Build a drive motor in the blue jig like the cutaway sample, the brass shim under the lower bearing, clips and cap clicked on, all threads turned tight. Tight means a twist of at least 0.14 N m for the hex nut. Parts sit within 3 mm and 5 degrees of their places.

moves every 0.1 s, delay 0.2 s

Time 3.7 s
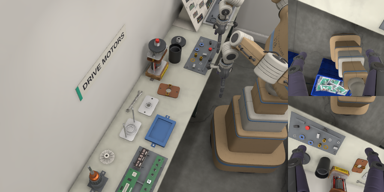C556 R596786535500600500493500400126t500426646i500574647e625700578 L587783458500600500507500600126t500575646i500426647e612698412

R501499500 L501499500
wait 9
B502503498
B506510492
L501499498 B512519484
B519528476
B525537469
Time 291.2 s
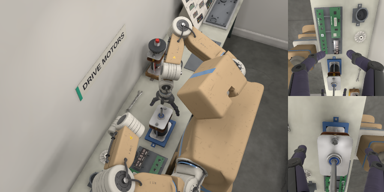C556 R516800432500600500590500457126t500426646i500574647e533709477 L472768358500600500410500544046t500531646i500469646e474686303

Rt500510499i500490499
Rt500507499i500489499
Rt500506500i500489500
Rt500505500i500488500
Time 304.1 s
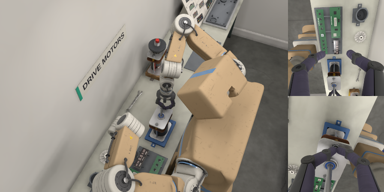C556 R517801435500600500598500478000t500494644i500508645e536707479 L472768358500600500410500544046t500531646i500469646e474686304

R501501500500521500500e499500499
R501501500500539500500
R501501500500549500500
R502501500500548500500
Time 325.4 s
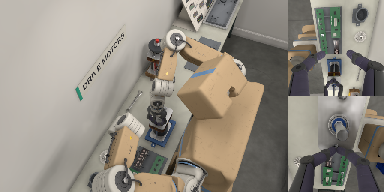C556 R505801412500600500593500462000t500492643i500508644e524707456 L472768358500600500410500544046t500531646i500469646e474686304

Ri500511503
Rt500498501i500503501
Rt500502500i500499500
hold
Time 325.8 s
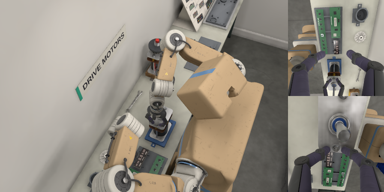C556 R505801412500600500592500462027t500477646i500521647e524707456 L472768358500600500410500544046t500531646i500469646e474686304

hold
hold
Lt500502501i500498501
Lt500513504i500488503
Lt500526504i500472503
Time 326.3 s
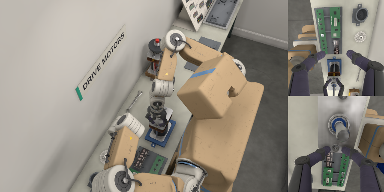C556 R505801412500600500592500462023t500480646i500520647e524707456 L472768358500600500410500544047t500532646i500469647e474686303

Lt500537500i500463500
Li500468497
Lt500518496
Lt500508498
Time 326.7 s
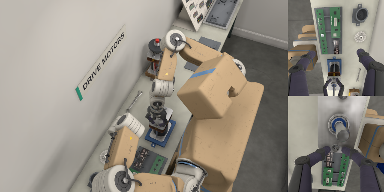C556 R505801412500600500592500462023t500480646i500520647e524707456 L472768358500600500410500544122t500569648i500431648e474686303

hold
hold
hold
R502486501 L497508504t500488500i500512500
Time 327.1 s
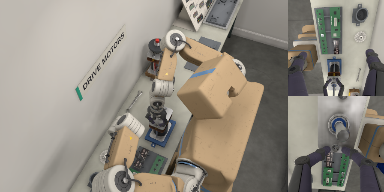C556 R505801412500600500592500462023t500480646i500520647e524707456 L472768358500600500410500544126t500575646i500427647e474686304

R503471503 L491519509
R506458511e520472512 L485531514t500490499i500511500
R510451520e527468520 L482538517t500493499i500510499
R516451533e534471531 L479545520t500493500i500511500
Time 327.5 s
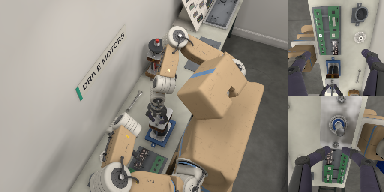C556 R507789415499600500592501462023t500480646i500520647e529700459 L467778362501600500410501544107t500563646i500439647e470690308

R521458543e539477539 L477547521t500494500i500511500
R523468553e542486544 L475550521t500494500i500512500
R521477558500500499500e545489541 L475550521t500493500i500512496
R519483556e546490533 L476550521t500493500i500512492
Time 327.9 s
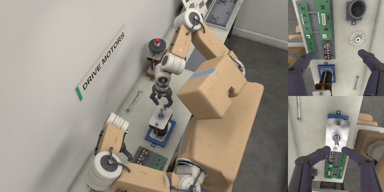C556 R513774430499600500592501462023t500480646i500520647e545690474 L458796369501600499410501544089t500556646i500450647e462702321

R516486548e540494525 L476549521t500492500i500513485
R513489537e530496516 L475550520t500492498i500511487e493544530
R509494525e520495507 L475548519t500492495i500510492e496545528
R505496513e511495501 L477545518501501501500t500492492i500503497e500544527
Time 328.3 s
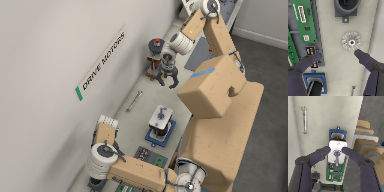C556 R520768452499600499592500462023t500480646i500520647e562687486 L447819379501600499410501544060t500545645i500469632e458717333

L481537515t500490489i500504499e502539523
L487527510t500488488e503531517
L491519507t500490492
L496508504t500493498i500504499
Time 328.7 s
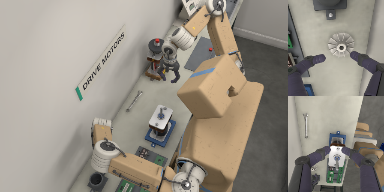C556 R521768454500600500592500462023t500480646i500520647e566686486 L440833385501600499411501545045t500534635i500472631e459733343

L499501501t500496503i500515494
Lt500504501i500499500
Lt500500498i500497501
hold
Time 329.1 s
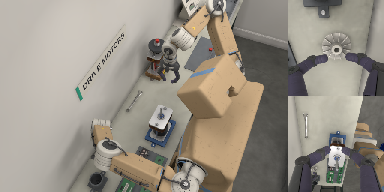C556 R521768454500600500592500462023t500480646i500520647e566686486 L439836386500600500411500545030t500528633i500481628e459736344

hold
hold
R500499498
L501499499
hold
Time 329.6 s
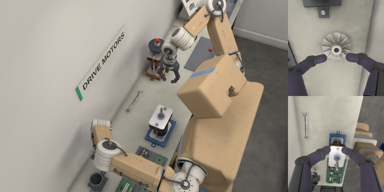C556 R521768454500600500592500462023t500480646i500520647e565686486 L439836386500600500411500545037t500528630i500474630e459735344

hold
hold
L500508499
L500517498500499501500e502520503
L500519498
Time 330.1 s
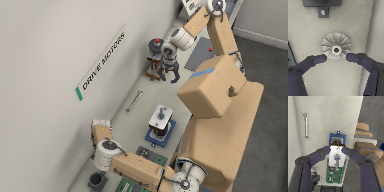C556 R521768454500600500592500462023t500480646i500520647e565686486 L439837386500600500411500545037t500528630i500474630e459736344

L500515498
L500508499
hold
hold
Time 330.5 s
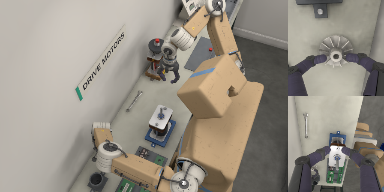C556 R521768454500600500592500462023t500480646i500520647e565686486 L438844386500600500410500544037t500528630i500474630e460743345

hold
Lt500493499i500505500
hold
hold
Lt500498500i500505500
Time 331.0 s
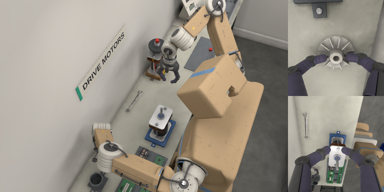C556 R521768454500600500592500462023t500480646i500520647e565686486 L438844386499600500410500544032t500525630i500476630e460743345

Lt500499500i500505500
Lt500504500i500505500
Lt500504500i500505500
Lt500499500i500502499
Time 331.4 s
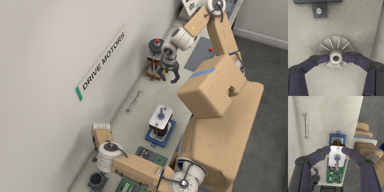C556 R521768454500600500592500462023t500480646i500520647e565686486 L438844386499600500410500544023t500521630i500481630e460743345

Lt500493498i500506497
Lt500489496i500510494
Li500511494
Lt500492497i500512494
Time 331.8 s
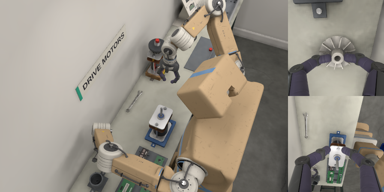C556 R521768454500600500592500462023t500480646i500520647e565686486 L438844386499600500410500544020t500521630i500484630e460743345

hold
hold
L501494499
L502487498
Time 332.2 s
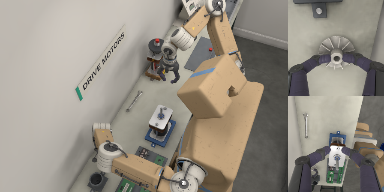C556 R521768454500600500592500462023t500480646i500520647e565686486 L438844386499600500410500544019t500520630i500484630e460743345

L506478496
L512472493
L517464490
L523456487
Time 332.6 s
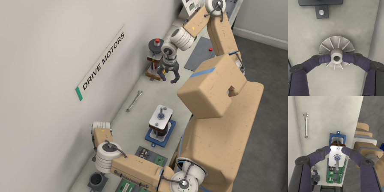C556 R521768454500600500592500462023t500480646i500520647e565686486 L440838385499600500410499544019t500520630i500484630e458737341

L527449485
L530447483
L531446483
L531446483e508457481
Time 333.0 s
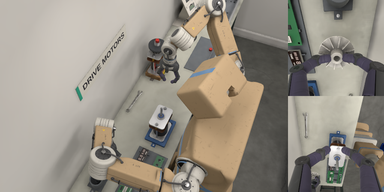C556 R521768454500600500592500462023t500480646i500520647e565686486 L449820380498600501410498544019t500520630i500484630e456723330

L532445483e512454482
L533446482e516455482
L534446482e519457481
L534447482499499498500e520461480
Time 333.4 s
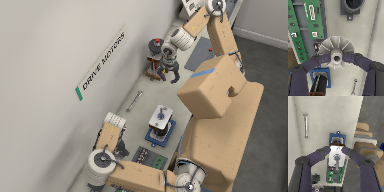C556 R521768454500600500592500462023t500480646i500520647e565686486 L461798373498600501410498544019t500520630i500484630e460705321

L533450484e519468481
L529457486e519474483
L524464488e521476485
L519474491e518481489
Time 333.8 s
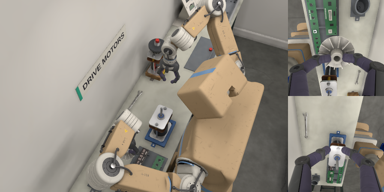C556 R521768454500600500592500462023t500480646i500520647e565686486 L474777366499600501410498543019t500520630i500484630e468691313

L513484495e510489495
L506493498e503496499
hold
hold
